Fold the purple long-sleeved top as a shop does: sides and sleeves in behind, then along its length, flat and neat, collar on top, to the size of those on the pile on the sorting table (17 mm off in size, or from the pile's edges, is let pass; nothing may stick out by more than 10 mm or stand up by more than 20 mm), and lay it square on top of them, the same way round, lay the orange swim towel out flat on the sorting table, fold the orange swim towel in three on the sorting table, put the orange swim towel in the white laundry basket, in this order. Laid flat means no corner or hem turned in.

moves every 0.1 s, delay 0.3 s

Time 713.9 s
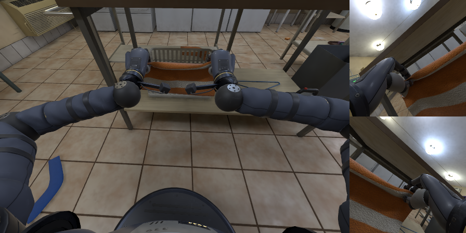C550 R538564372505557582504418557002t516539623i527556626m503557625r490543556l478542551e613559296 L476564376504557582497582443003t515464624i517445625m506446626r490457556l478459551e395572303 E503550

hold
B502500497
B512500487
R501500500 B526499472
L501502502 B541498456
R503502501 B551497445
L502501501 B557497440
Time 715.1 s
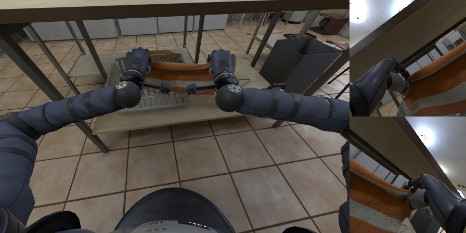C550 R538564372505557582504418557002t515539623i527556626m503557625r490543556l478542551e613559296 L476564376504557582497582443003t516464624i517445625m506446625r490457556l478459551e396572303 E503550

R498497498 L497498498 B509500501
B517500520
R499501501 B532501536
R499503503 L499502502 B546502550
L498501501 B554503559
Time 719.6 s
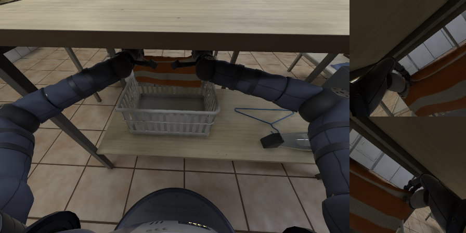C550 R526571401504573569504431573002t516539624i527556625m503556625r490543556l478542551e595557309 L464571405504573569497569427003t516465625i517446625m506446625r490457556l478459551e396567306 E503550

R501532513488500501500e489502504 L501531513488500500500
R501533511487500501500 L501533510487500501500
R501532508487500501500 L501532508487500501500
R502532506487500501500 L500531506488500501500e512499507
R501532504488500500500 L500532504488500501500m499516491e512499507
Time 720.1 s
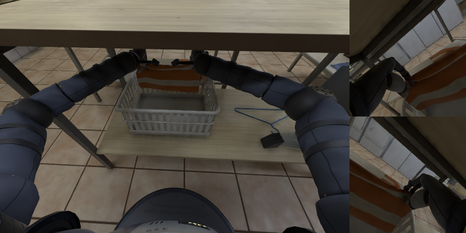C550 R526587409503586551505449586002t516538624i526555625m503556625r490543556l478542551e587558312 L464587413503586551496551414003t516465625i517447625m506447625r490457556l478459551e403566310 E503550

R500532503488500500500 L500531504488500500500
R500526502490500500500 L500526503490500500500
R501517502493500501500 L500518501493500500500
R501508500t504534483 L500508500
hold
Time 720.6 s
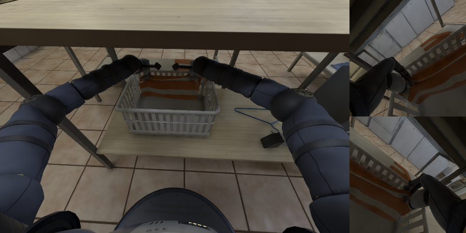C550 R526603411502595532505468595002t516538624i526555625m503555625r490543556l478542551e580561314 L465602415502595532495532405003t516465625i517447625m505448625r490457556l478459551e410567314 E503550

hold
hold
hold
hold
L499499500
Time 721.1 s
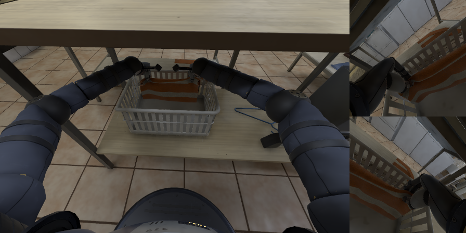C550 R526607412501597526505474596002t516538624i526555625m503555625r490543556l478542551e578563314 L465607415502596526495526404003t516465625i517447625m505448625r490457556l478459551e412568315 E503550

hold
hold
hold
hold
hold
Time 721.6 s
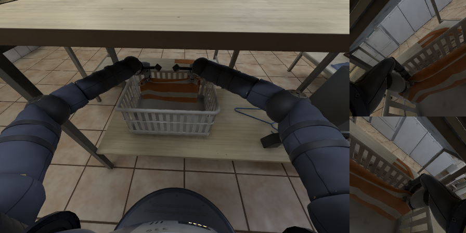C550 R526607412501597526505474596002t516538624i526555625m503555625r490543556l478542551e578563314 L465607415502596526495527404003t516465625i517447625m505448625r490457556l478459551e412568315 E503550

hold
hold
hold
R501504503501500499500 L500503502501500501500
R502508507503500499500 L501508506502500501500
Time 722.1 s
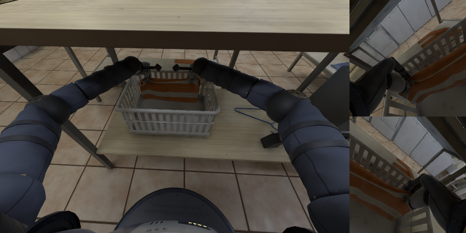C550 R526607412501597526505474596002t516538624i526555625m503555625r490543556l478542551e578563314 L465607415502596527495527404003t516465625i517447625m505448625r490457556l478459551e412568315 E503550

R503514510504500499500 L503514509504500500500
R503517511505500500500 L503517510505499500500
R503519509506500500500 L502520508505499500500
R502520507505500500500e495510499 L501521507505500500500
R501522505503500499500e492509499 L500523506
R501524505502500499500e490511499 L500524505502500500500
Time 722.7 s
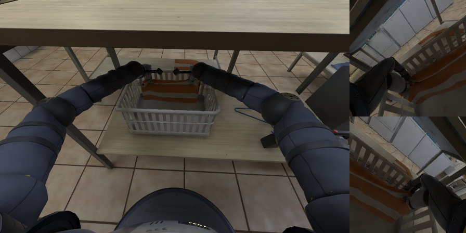C550 R527613416502595531505469595002t516538624i526555625m503555625r490543556l478542551e576566314 L466612419501595531495531405003t516465625i517447625m505448625r490457556l478459551e415571315 E503550

R501524504502500500500 L500523503
R500522503 L500520502
R501514501498500500500 L500514501498500500500
R500509498495500500500 L499509499496500500500
R500504495493501500500 L499504495494499500500
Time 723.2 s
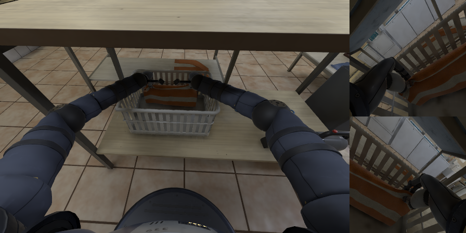C550 R528625419502593536504463593002t516538624i526555625m503555625r490543556l478542551e571572313 L466625422501593536495536407003t516465625i517447625m505448625r490457556l478459551e420577315 E503550

R500503491492500501500 L499503491492499500500e498491502
R500502488491500501500 L499503488491500500500e496491502
R500503487491500500500 L499503487490500501500
R500504488491500500500 L499504487490500501500
R500505488491500501500 L499504488491500500500
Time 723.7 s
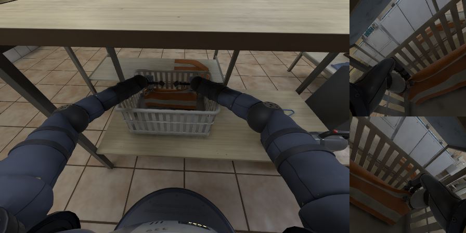C550 R528630417502596529505471595002t516538624i526555625m503555625r490543556l478542551e569573313 L466630420501596530495530405003t516465625i517447625m505448625r490457556l478459551e421577316 E503550

R500505487491500501500 L499505488491500500500
R499507486491500500500 L499506487491500501500
R500508486491500500500 L499507486491500501500
R499508486491500500500 L499509486491500500500
R500509486491500500500 L499510486491500500500
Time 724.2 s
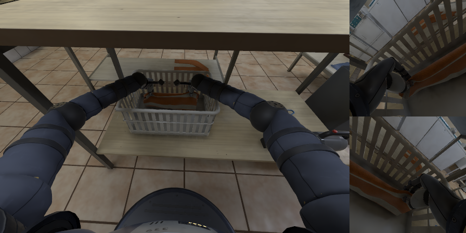C550 R527633410501599512505488599002t516538624i526555625m503555624r490543556l478542551e571573313 L466633413500599512495512401003t516466625i517448625m505448625r490457556l478459551e420575316 E503550

R499510486491500501500 L499510486491500501500
R500512485491500501500 L499511485491500501500
R500513485491500500500 L499513485491500500500
R500515485491500500500e498501500 L499515485491500500500
R499516485491500500500 L499516485491500501500
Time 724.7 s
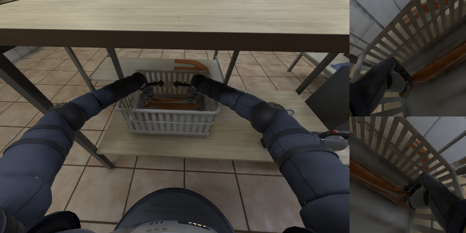C550 R527638401500600496505504600002t516537624i526554625m503554624r490543556l478542551e571574313 L465637405499600496495496400003t516466625i517448625m505449624r490457556l478459551e420576316 E503550

R500516486492500500500 L499517486492500501500
R500516488494500500500 L499516488494500500500
R500514491496500500500 L499513491495500500500
R500509494497500500500 L499509494
R500505497 L500505497
